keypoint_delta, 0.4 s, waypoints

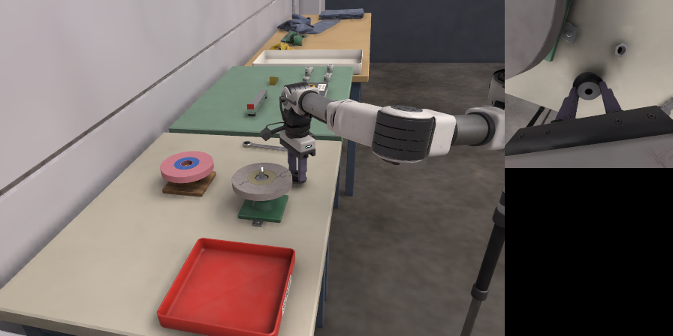R 85 572 959, -1 100 0, -43 -1 90, 39. Base. Camera 1467, -3 50 87, 100 7 0

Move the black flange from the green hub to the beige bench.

R501517501484499535517500465 B500500500
